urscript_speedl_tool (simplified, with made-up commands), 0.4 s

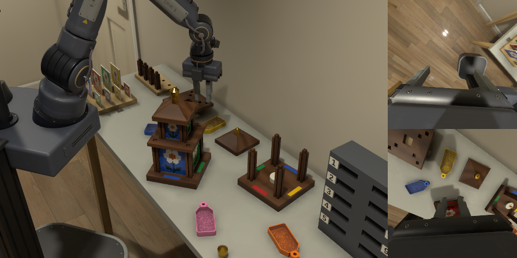R 3 710 1238, 1 100 1, 92 0 -40, 26. L -806 551 1681, 0 100 0, 94 0 -34, 110. Base. Camera 885, -2 56 83, 100 4 0

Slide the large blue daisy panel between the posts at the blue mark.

right: speedl(in_tool([0.068, -0.281, 0.007, -0.01, -0.02, -0.52]), a=5)
right: rq_move(195)
left: speedl(in_tool([0.000, -0.001, 0.000, 0.00, 0.00, 0.00]), a=5)
left: rq_move(0)
set_base([0.000, 0.000, 0.000])
